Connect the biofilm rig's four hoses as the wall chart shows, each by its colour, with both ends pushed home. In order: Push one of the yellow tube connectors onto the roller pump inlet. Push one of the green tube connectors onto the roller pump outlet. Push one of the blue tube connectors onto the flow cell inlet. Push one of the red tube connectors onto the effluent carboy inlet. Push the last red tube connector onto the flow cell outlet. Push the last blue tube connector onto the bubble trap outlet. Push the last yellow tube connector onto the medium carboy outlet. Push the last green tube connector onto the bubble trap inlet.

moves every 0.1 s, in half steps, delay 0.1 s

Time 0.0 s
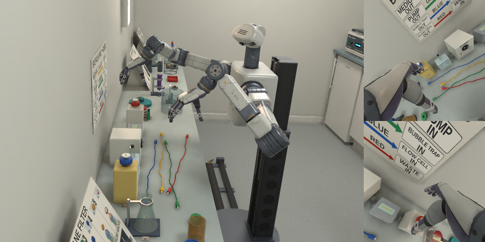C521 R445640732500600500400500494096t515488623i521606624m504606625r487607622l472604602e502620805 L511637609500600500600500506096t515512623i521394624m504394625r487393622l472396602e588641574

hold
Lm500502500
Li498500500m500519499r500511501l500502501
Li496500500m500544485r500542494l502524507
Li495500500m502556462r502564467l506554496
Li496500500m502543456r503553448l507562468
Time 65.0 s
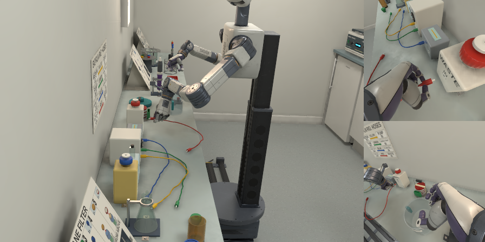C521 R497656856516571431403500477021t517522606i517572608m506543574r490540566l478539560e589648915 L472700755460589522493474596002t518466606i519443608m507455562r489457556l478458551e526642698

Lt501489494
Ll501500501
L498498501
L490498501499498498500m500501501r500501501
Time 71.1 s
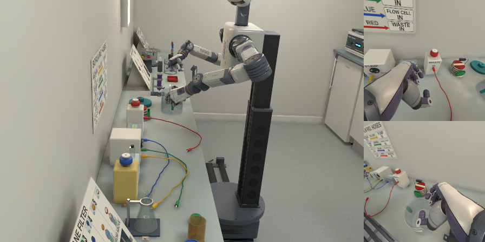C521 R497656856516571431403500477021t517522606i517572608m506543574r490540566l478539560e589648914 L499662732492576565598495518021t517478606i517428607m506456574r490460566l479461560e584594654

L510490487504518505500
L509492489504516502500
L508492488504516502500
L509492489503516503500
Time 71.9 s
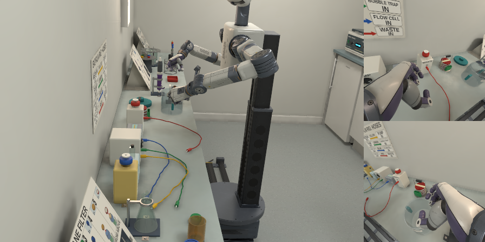C521 R497656856516571431403500477021t517522606i517572608m506543574r490540566l478539560e589648914 L504658726506572569600499493021t517478606i517428607m506456574r490460566l479461560e590589655

hold
hold
hold
B500503500
B500509500
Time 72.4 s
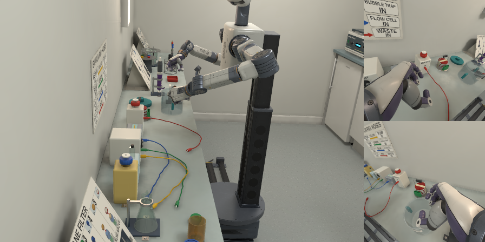C521 R497656856516571431403500477021t517522606i517572608m506543574r490540566l478539560e589648914 L505657726508571570599500489021t517478606i517428607m506456574r490460566l479461560e591589655

B500515500
B500520500
B500524500
B500530500
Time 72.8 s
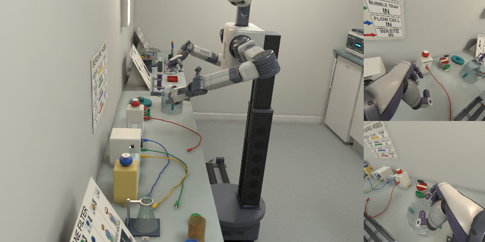C521 R498656851516571431403500477021t517522606i517572608m506543574r490540566l478539560e589648909 L505657721508571570599500489021t517478606i517428607m506456574r490460566l479461560e591589649

B500535500
B500540500
B500544500
B500549500
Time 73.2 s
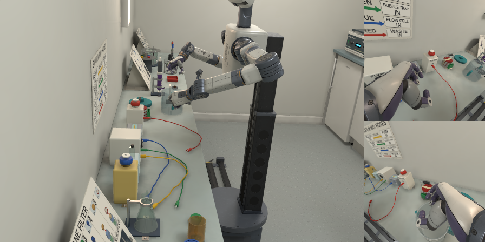C521 R498656837516571431403500477021t517522606i517572608m506543574r490540566l478539560e590648895 L506657707508571570599500489021t517478606i517428607m506456574r490460566l479461560e592589635

B500552500
B500557500
B500560501
B500564501
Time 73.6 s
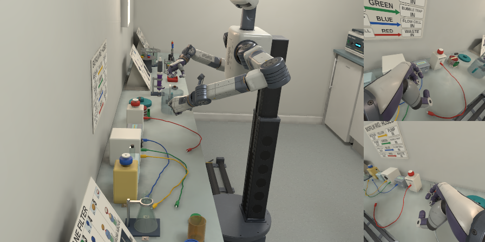C521 R500656816516571431403500477021t517522606i517572608m506543574r490540566l478539560e591648873 L507657685508571570599500489021t517478606i517428607m506456574r490460566l479461560e593589614

B500567500
B500570500
B500572500
B500573500
